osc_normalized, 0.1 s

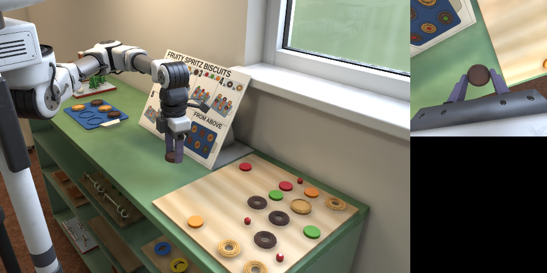R 494 -206 81, -4 1 -100, -37 -93 0, 50. Camera -80 -787 560, 69 56 -46, 64 -77 0

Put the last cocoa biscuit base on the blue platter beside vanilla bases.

[0.026, 0.147, 0.000, 0.005, 0.007, 0.048, 0.14]
